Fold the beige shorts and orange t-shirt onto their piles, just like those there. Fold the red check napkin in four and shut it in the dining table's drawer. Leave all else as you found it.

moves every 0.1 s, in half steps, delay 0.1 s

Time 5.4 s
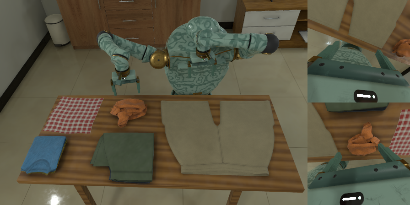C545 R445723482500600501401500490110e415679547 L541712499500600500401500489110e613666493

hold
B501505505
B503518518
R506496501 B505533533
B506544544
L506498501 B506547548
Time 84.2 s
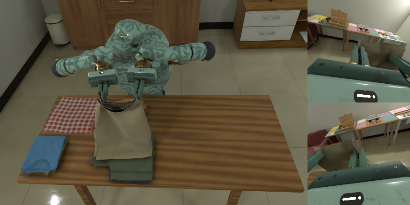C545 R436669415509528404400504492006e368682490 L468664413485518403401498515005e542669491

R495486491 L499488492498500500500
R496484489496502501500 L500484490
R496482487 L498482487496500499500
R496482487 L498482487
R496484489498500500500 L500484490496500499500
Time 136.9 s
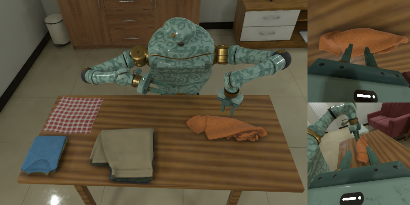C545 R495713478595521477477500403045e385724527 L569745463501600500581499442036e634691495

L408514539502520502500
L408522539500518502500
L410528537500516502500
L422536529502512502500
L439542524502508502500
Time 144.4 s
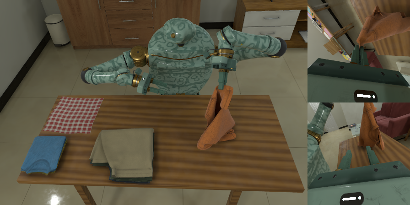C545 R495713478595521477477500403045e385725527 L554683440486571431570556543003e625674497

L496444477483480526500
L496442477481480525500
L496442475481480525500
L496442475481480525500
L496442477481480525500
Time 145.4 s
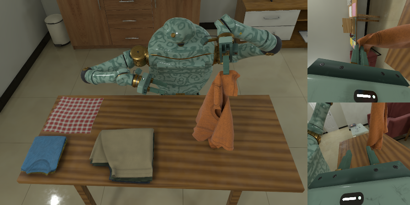C545 R495713478595521477477500403045e385724527 L551652426490539408518591537003e617669495

L496466489489488514500
L497476493492492511500
L499488496495496505500
hold
hold
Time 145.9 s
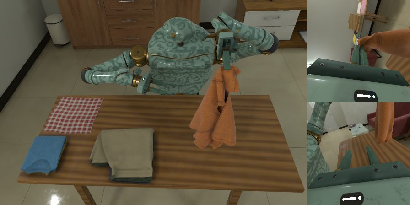C545 R495713478595521477477500403045e385724527 L551645423494531405506595531003e613667494

hold
hold
hold
hold
hold
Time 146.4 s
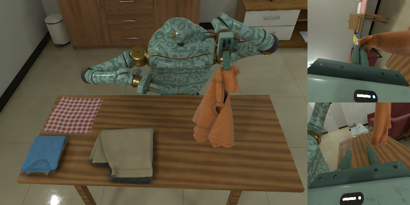C545 R495713478595521477477500403045e385725527 L551646423494531405506595531003e613667494

hold
hold
hold
hold
hold
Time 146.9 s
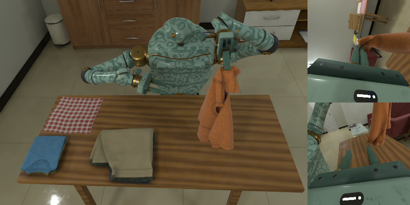C545 R495713478595521477477500403045e385725527 L551646423494531405506595531003e613667494

hold
hold
hold
hold
hold
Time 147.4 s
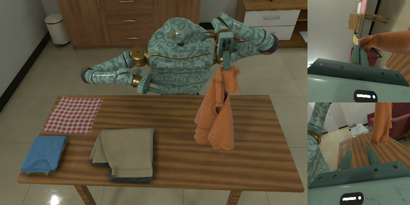C545 R495713478595521477477500403045e385725527 L551646423494531405506595531003e613667494

hold
hold
hold
hold
hold
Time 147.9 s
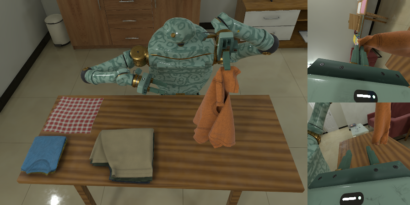C545 R495713478595521477477500403045e385725527 L551646423494531405506595531003e613667494

hold
hold
hold
hold
hold
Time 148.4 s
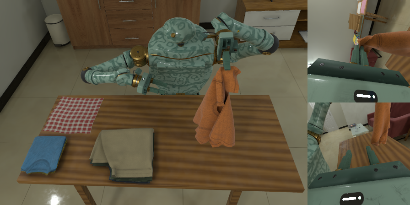C545 R495713478595521477477500403045e385725527 L551646423494531405506595531003e613667494

hold
hold
hold
hold
hold
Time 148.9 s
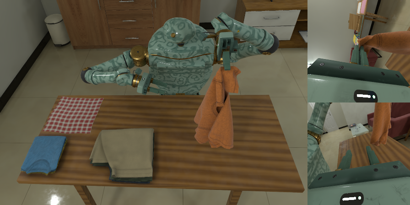C545 R495713478595521477477500403045e385725527 L551646423494531405506595531003e613667494

hold
hold
hold
hold
hold
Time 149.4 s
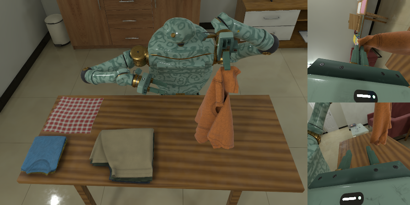C545 R495713478595521477477500403045e385725527 L551646423494531405506595531003e613667494

hold
hold
hold
hold
hold
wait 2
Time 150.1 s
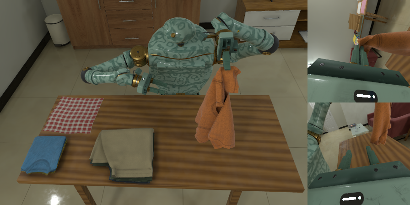C545 R495713478595521477477500403045e385725527 L551646423494531405506595531003e613667494

hold
hold
hold
hold
hold
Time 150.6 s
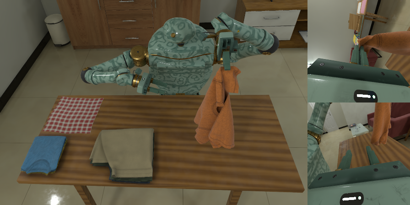C545 R495713478595521477477500403045e385725527 L551646423494531405506595531003e613667494

hold
hold
hold
hold
hold
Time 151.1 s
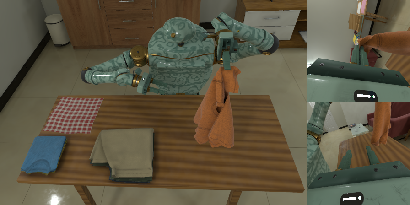C545 R495713478595521477477500403045e385725527 L551646423494531405506595531003e613667494

R500500498500500500495
R498500486
R499502469 L500500502
R499504449500498502500 L500502502
R501506435 L502504500
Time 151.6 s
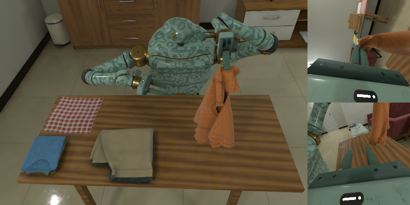C545 R495714473595521478477500403040e387727522 L551646424494531405506595531003e613667494

R504508432502500502500 L502506500
R506510432502500502500 L500506502
R508512432500500502500 L499504504
R509514433500500502500 L500506502
R513514433499500504500 L500506502
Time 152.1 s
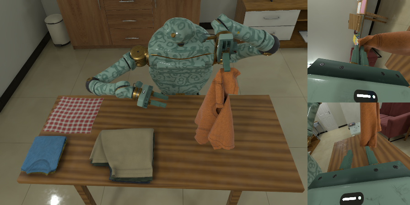C545 R497716456595523479479500402040e394731512 L551647423494531405506595531003e613667493

R515516436e536502455 L500506502
R517518436500500502500 L502506502
R521518437500500502500 L502508502
R525520437501500504500 L500508500
R527520440501498504500 L500508500
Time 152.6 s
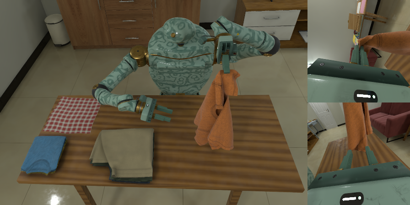C545 R502721438595525481480500402040e405734499 L551650424494531405506595531003e614668493

R532522445499498504500 L500508502
R537524448499498504500 L502508502
R543524452499498504500 L502508502
R546526457501498504500 L499508504
R545524463 L499508504
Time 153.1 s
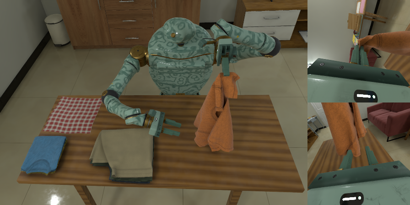C545 R511727422595528484483500401040e420735488 L551652423494531405506595531003e615670493

R540520470500500502500 L500506502
R530516479500500502500 L500504502
R521510485500500502500 L500502502
R511504494500500502500
hold
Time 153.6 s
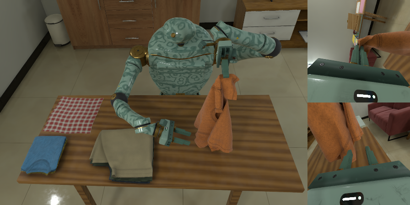C545 R521733415594531486485500401040e433735482 L551654423494531405506595531003e616671492

hold
hold
hold
R505498497500500500506
R512498492500498500500
R520496489
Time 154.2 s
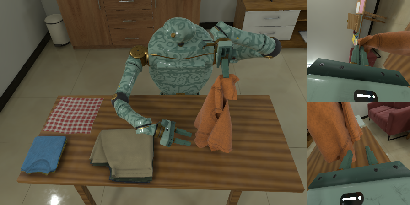C545 R522733414594531486485500401046e433734482 L551654423494531405506595531003e616671492

R524498488500498500500
R528498489500496500500e530484489
R530496491500496500500
R529498495500496500500
R529498497
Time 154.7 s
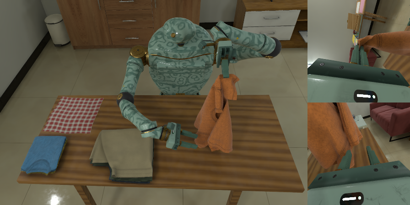C545 R529733411594531489489500401046e442731479 L551654423494531405506595531003e616671492

R530498501
R530498505
R522498514
R519498521
R519500519498498500500
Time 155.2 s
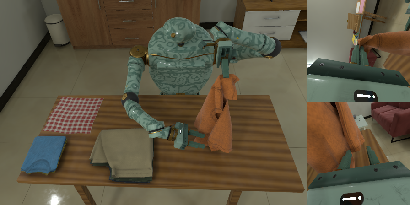C545 R536733412595531490490500401046e447731478 L551654423494531405506595531003e616671492

R525500510
R526498504500500500500
R524498502
R516498501
R512498500
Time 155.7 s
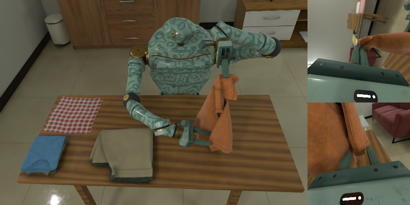C545 R543733414595531491490500400046e450731477 L551654423494531405506595531003e616671492

hold
hold
R500498502
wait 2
R502498500500500500493
hold
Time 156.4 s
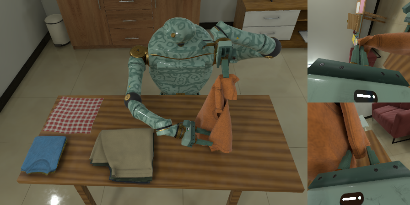C545 R544733414595531490490500400046e451731477 L551654423494531405506595531003e616671492

R502498502500500500493
hold
R502500500500500500493
hold
R500498502500500500493
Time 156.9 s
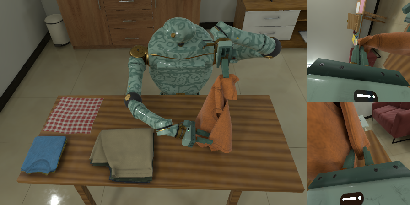C545 R545733414595531491490500400026e452731477 L551654423494531405506595531003e616671492

hold
R500498502500500500493
hold
R500498502500500500495
hold
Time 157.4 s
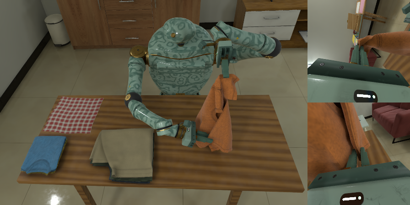C545 R545733414595531491490500400012e452731477 L551654423494531405506595531003e616671492

R500498502500500500497
hold
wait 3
R500498500500500500504
hold
hold
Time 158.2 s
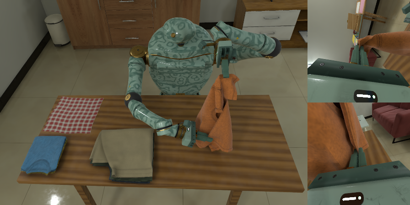C545 R544733414595531491490500400002e452731477 L551654423494531405506595531003e616671492

hold
R493496503498500502490 L501500504501504494500
R487494504497500504500 L501500504504508487500
R481490503499500506500 L503500505508512477500
R477486504499500506500 L505502505511516471500
